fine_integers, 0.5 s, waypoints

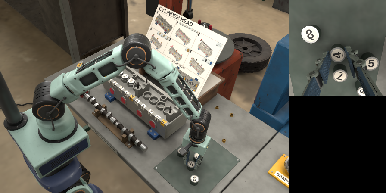R 418 -373 46, 1 0 -100, -31 95 0, 35. Base. Camera -175 -737 1120, 47 53 -71, 75 -66 0
41780,-37293,4639,-4862,30977,9,3456,0,0,0

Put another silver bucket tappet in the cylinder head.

41780,-37293,4839,-4864,30980,15,23,-3,5,1
